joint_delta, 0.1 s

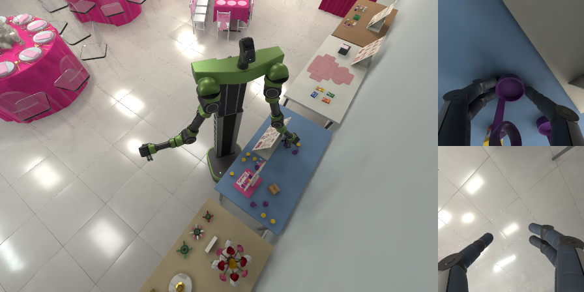R joints 85 23 72 -41 -91 -89, 51 -768 279, 0 -9 -100, 100 5 -1, 59, tips 0 -39 145, 12 37 146, -12 38 147. L joints 61 16 34 -42 -68 -46, 197 579 18, 2 9 -100, -99 16 -1, 44, tips 0 31 146, 12 -31 147, -12 -30 147. Torso joints 818. Base. Camera 834 -402 1746, -43 15 -89, 29 96 2

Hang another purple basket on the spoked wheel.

R500500501500499499501t500500500i500501500m500500500 L499502493496501505481t500485495i500513497m500512497 B500500500
